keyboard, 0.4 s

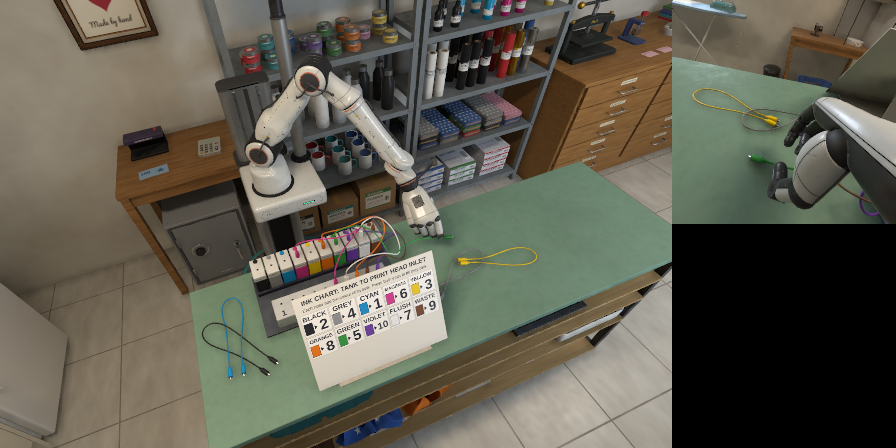R 302 1048 938, 39 92 6, 15 0 -99, 17, tips 25 39 155, 24 94 156, 9 62 105, -14 57 94, -31 55 84. Base. Camera 1960, -5 73 69, 100 7 0

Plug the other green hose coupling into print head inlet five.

> d15 f11 w1 e1 j2 x2 thumb 0 3 -1 index 1 -2 -1 middle 0 1 -2
